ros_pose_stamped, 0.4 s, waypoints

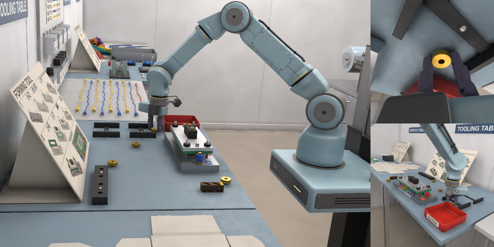R 559 -263 19, 0 0 -100, 75 -66 0, 26. Base. Camera 748 1255 480, -18 -94 -27, -98 17 7
pose: {position: {x: 0.5586, y: -0.2626, z: 0.0186}, orientation: {x: -0.910, y: -0.414, z: 0.000, w: 0.001}}
gripper: {position: 0.0265}
base: {forward: 0.0000, left: 0.0000, turn_left: 0.000}

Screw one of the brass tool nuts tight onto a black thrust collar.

pose: {position: {x: 0.5459, y: -0.2346, z: 0.0905}, orientation: {x: -0.805, y: -0.594, z: 0.000, w: 0.000}}
gripper: {position: 0.0000}
base: {forward: 0.0000, left: -0.0002, turn_left: 0.000}
